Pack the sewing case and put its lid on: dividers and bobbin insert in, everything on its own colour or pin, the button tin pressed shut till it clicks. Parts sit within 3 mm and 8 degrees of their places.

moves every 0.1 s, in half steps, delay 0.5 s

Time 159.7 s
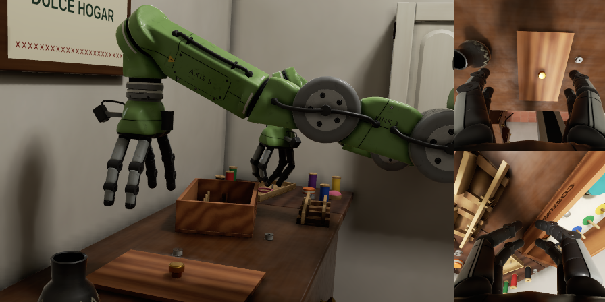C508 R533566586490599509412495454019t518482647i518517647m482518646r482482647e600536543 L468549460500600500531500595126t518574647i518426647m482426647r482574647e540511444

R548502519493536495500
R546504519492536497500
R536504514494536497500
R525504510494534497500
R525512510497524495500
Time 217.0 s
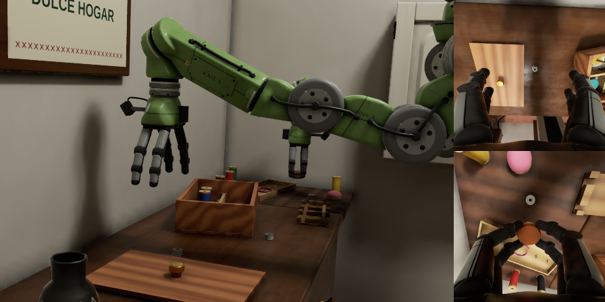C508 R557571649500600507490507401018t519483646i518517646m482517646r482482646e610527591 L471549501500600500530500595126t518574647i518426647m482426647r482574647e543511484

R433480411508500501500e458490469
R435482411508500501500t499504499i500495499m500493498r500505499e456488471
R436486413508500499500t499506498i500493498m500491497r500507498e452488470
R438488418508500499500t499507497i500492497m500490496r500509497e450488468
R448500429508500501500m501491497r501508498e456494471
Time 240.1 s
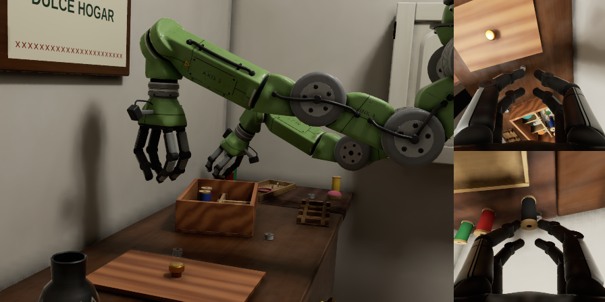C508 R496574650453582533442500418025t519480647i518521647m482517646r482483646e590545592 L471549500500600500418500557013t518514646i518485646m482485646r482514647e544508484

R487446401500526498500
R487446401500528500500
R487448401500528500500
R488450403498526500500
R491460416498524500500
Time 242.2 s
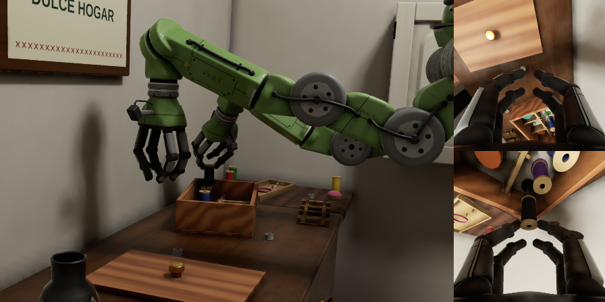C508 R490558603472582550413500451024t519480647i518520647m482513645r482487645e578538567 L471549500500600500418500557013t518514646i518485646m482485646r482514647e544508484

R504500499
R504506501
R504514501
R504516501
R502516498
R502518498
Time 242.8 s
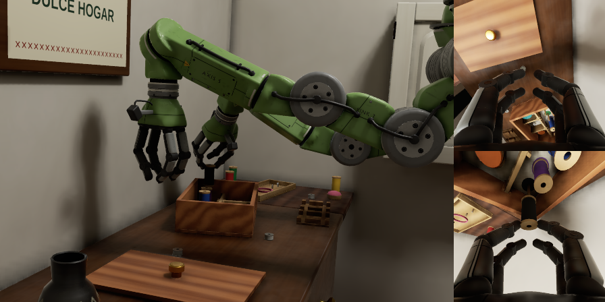C508 R490558603472582550413500450024t519480647i518520647m482513645r482487645e578538567 L471549500500600500418500557013t518514646i518485646m482485646r482514647e544508484

R502524500
R504530501
R504530501
R504530501
R502526500
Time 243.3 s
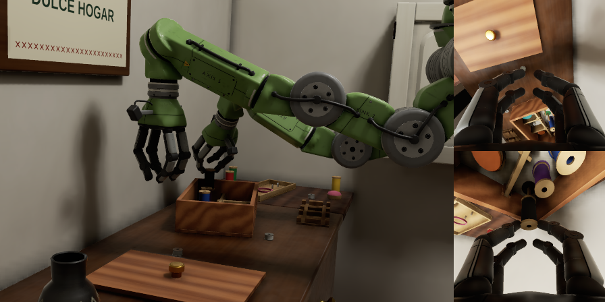C508 R490561603472582550413500451024t519480647i518520647m482513645r482487645e579539567 L471549500500600500418500557013t518514646i518485646m482485646r482514647e544508484

R504516501
hold
hold
hold
Rt500502499i500497499
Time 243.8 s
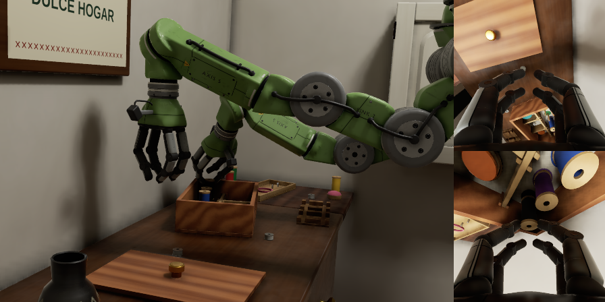C508 R490569603472582550413500451024t519480647i518520647m482513645r482487645e581542567 L471549500500600500418500557013t518514646i518485646m482485646r482514647e544508484

Rt500499500i500499500
Ri500501500m500501500r500499500
Rt500499500i500502500m500502500r500498500
Rt500498500i500503500m500503500r500497500
Rt500497500i500503500m500504500r500496500
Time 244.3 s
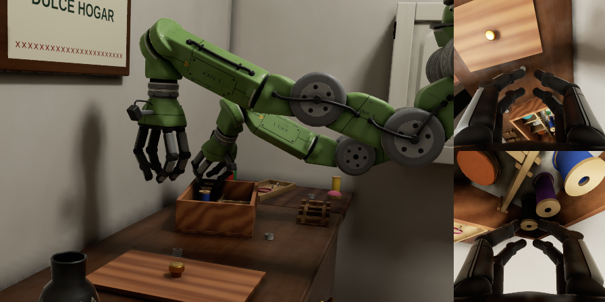C508 R490571603472582550413500451024t519480647i518520647m482513645r482487645e582543567 L471549500500600500418500557013t518514646i518485646m482485646r482514647e544508484

Rt500498500m500506501r500494501
Ri500501500m500506501r500494501
Rm500505501r500495501
hold
R504488501
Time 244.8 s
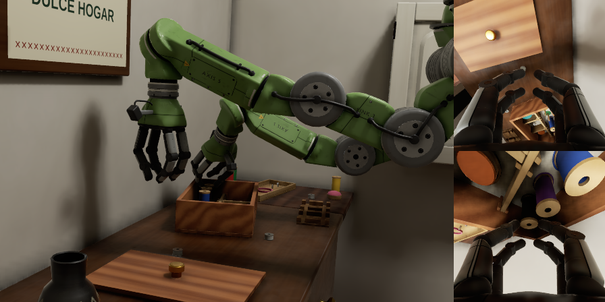C508 R490571603472582550413500450028t519478647i518522647m482515645r482485645e581543567 L471549500500600500418500557013t518514646i518485646m482485646r482514647e544508484

R506466503
R517448511
R533442521m500501501r500499501
R548454530500508500500t500497500i500503500m500505501r500495501
R553470534500520500500
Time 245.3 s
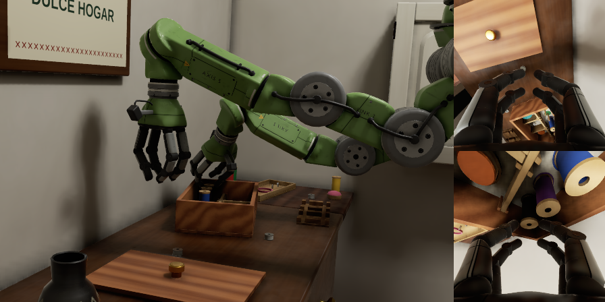C508 R490571603472582550413500450032t519476647i518524647m482522646r482478646e582543567 L471549500500600500418500557013t518514646i518485646m482485646r482514647e544508484

R563488540500528500500
R577500550500532500500
R592504560500532498500
R597504565500530498500
R597504565500530498500
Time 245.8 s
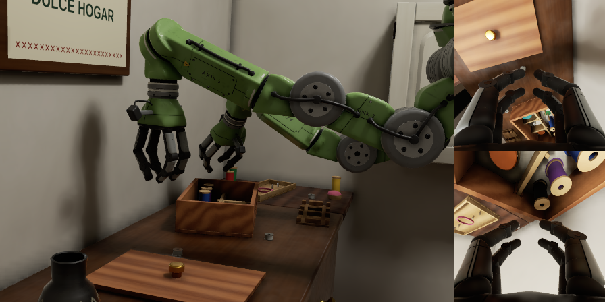C508 R497559608473582551412500453034t519475647i518525647m482524647r482476647e583542569 L471549500500600500418500557013t518514646i518485646m482485646r482514647e544508484

R598504563500532500500
R598504563500532498500
R598504563500532498500
R595504565500532498500
R595504565500530498500
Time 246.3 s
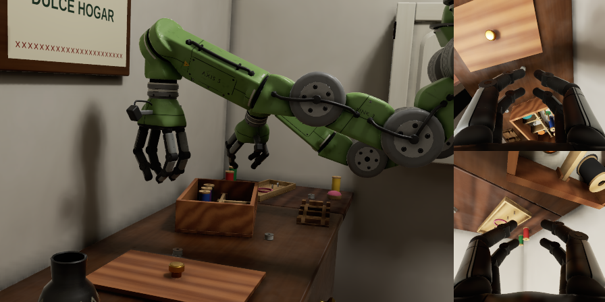C508 R518559622486582556403499477038t519473647i518527647m482527647r482473647e591545572 L471549500500600500418500557013t518514646i518485646m482485646r482514647e544508484

R597504565500530498500e532502517
R598504563500530500500e532500517
R598502563502532500500e528502518
R598504561502532498500e523504520
R596504561500530498500e521502523
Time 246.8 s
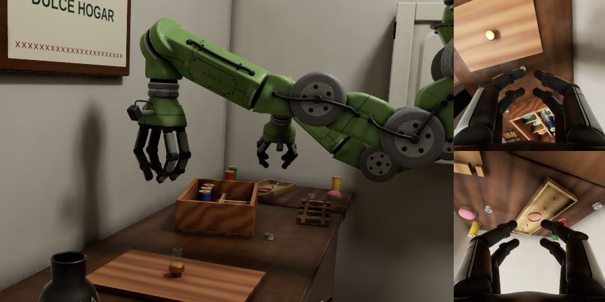C508 R542561638502582557400500504038t519473647i518527647m482527647r482473647e602549577 L471549500500600500418500557013t518514646i518485646m482485646r482514647e544508484

R594502563500530498500e518500527
R596502563500530498500e518500529
R596502563500530500500e516500531
R589504556502528500500e514500530
R574504548502526498500e508498528
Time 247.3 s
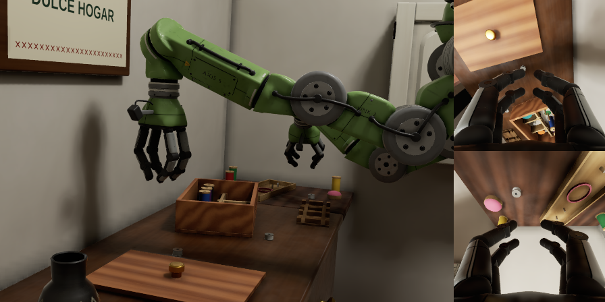C508 R567562654517582555404500530038t519473647i518527647m482527647r482473647e610550582 L471549500500600500418500557013t518514646i518485646m482485646r482514647e544508484

R554508532500518498500e505500519
R534518519e507506507
R517522509
R508512501502500500500
hold
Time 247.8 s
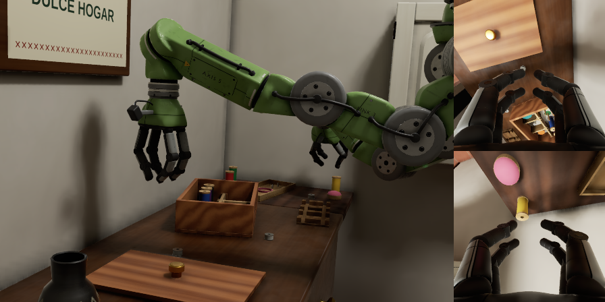C508 R590563670530582549415500553038t519473647i518527647m482527647r482473647e615550588 L471549501500600500418500557013t518514646i518485646m482485646r482514647e544508484

hold
hold
hold
R500500498
R501500496
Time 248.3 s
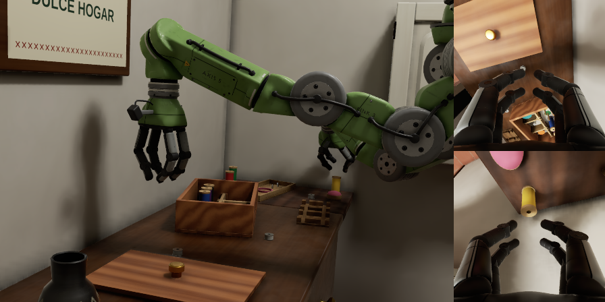C508 R596567674533582547418500558038t519473647i518527647m482527647r482473647e617551590 L471549501500600500418500557013t518514646i518485646m482485646r482514647e544508484

R501498496
hold
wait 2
R502516498
R502530498
R502536498
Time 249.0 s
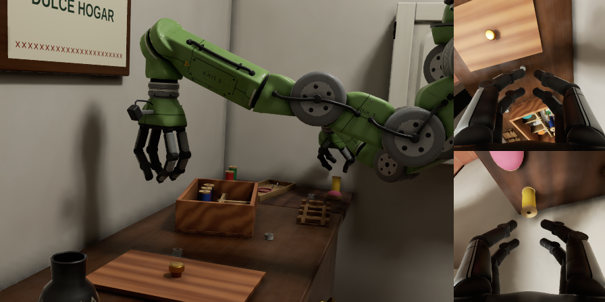C508 R596567674533582547418500558038t519473647i518527647m482527647r482473647e617551590 L471549501500600500418500557013t518514646i518485646m482485646r482514647e544508484

R500528498
R500518498
hold
R502498498
Rt500503500i500496500m500497500r500503500
Rt500506500i500494500m500495500r500506500
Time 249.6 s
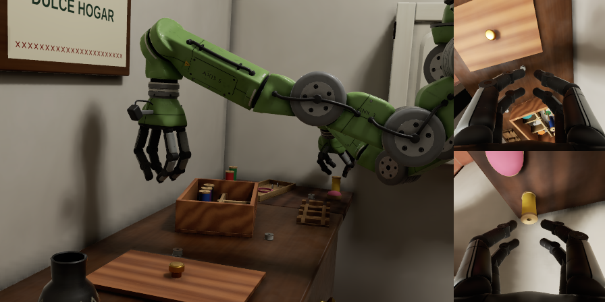C508 R596572674533582547418500558038t519473647i518527647m482527647r482473647e618554589 L471549501500600500418500557013t518514646i518485646m482485646r482514647e544508484

Rm500495500
Rt500506500i500494500m500495500r500506500
Rt500503500i500499500m500495500r500505500
Rt500503499i500495499m500496499r500504499
R500494498t500504498i500493497m500496498r500504498
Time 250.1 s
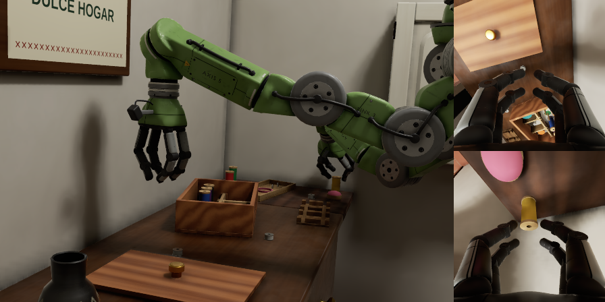C508 R596574674533582547418500558035t519474647i518525647m482525647r482475647e618555589 L471549501500600500418500557013t518514646i518485646m482485646r482514647e544508484

R497478495t500506498i500491497m500495498r500505498
R491460493
R476456484500492500500m500498500
R457462475500484500500i500493499r500501500
R433472464500474500500
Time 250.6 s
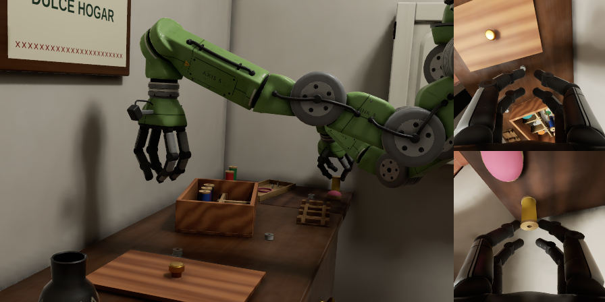C508 R596574674533582547418500558027t519479647i518522647m482518646r482482646e618555589 L471549501500600500418500557013t518514646i518485646m482485646r482514647e544508484

R412480454500468500500
R403484449500464500500
R401484449500464500500
R403482449500464500500
R403482447500464500500
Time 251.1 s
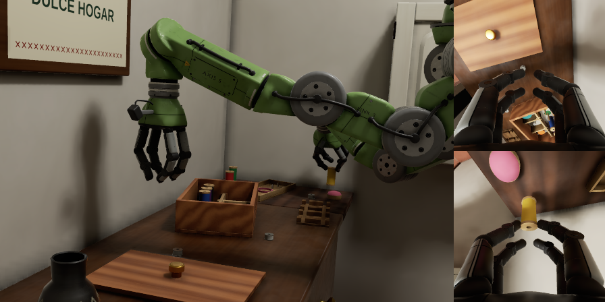C508 R589566670529582549414500551024t519480647i518520647m482515645r482486645e616552589 L471549501500600500418500557013t518514646i518485646m482485646r482514647e544508484

R403482445500464502500
R406482441498464502500
R408482438498462502500
R413482434500462502500
R416482429500462502500
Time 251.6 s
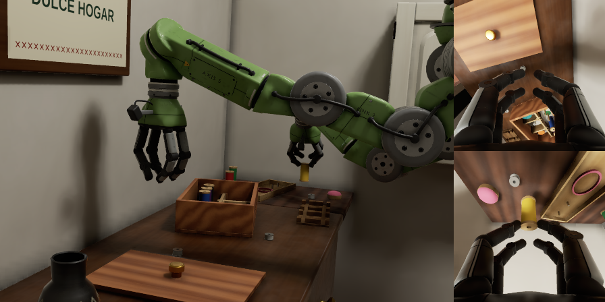C508 R563561658513581556403501522024t519480647i518520647m482515645r482487645e610550584 L471549500500600500418500557013t518514646i518485646m482485646r482514647e544508484

R420480425500462500500
R423480422500460500500
R427482418500460502500
R430480415500462502500
R434482413498462502500
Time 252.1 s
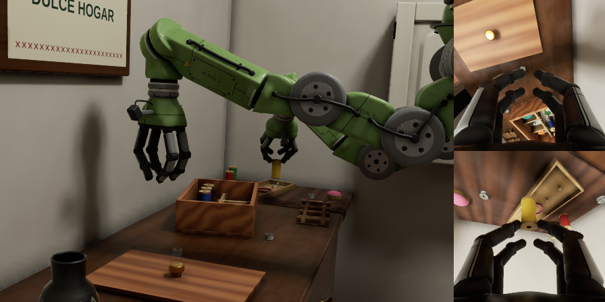C508 R539557642495582557400500490024t519480647i518520647m482515645r482487645e602548580 L471549500500600500418500557013t518514646i518485646m482485646r482514647e544508484

R437480412498460502500
R440482412500460500500
R444480415500460500500e479484477
R448480415500460502500e483486479
R454480418498460502500e483488481
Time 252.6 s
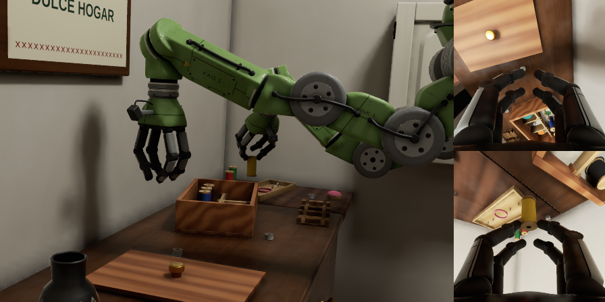C508 R518553621476582552409501458024t519480647i518520647m482515645r482487645e596546574 L471549500500600500418500557013t518514646i518485646m482485646r482514647e544508484

R458482419498460502500e482490483
R461480421500458502500e482488483
R463480422500458500500e482488483
R469482423500460500500e482488485
R471482425498460502500e484488487
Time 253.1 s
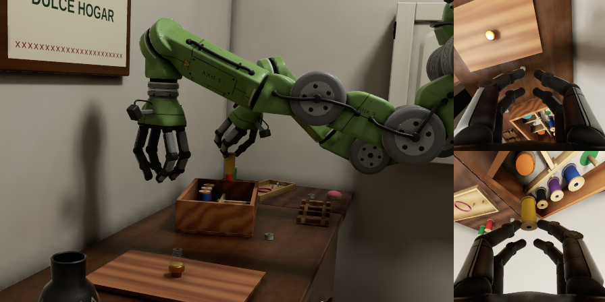C508 R504548601461582542427501431024t519480647i518520647m482515645r482487645e591542568 L471549500500600500418500557013t518514646i518485646m482485646r482514647e544508484

R476488434498460502500e487492492
R482492445500460500500e488494496
R488500460500464500500e496500501
R489506466498468502500e497502504
R491520468498480502500
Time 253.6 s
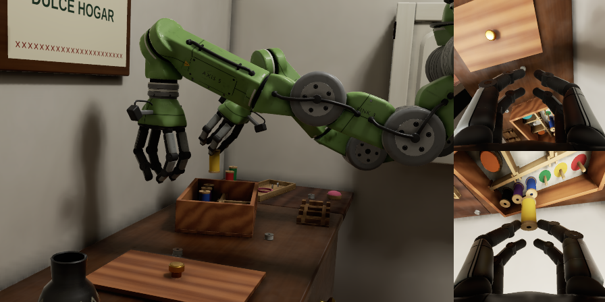C508 R492544578448582524459501409024t519480647i518520647m482515645r482487645e586539563 L471549500500600500418500557013t518514646i518485646m482485646r482514647e544508484

R489532466
R490546470500498500500
R495552477
R500550488
R503542494
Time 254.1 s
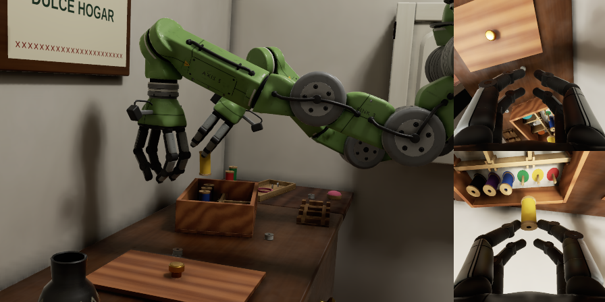C508 R487544565443582506489500401024t519480647i518520647m482515645r482487645e585538562 L471549500500600500418500557013t518514646i518485646m482485646r482514647e544508484

R502524500
hold
hold
hold
hold
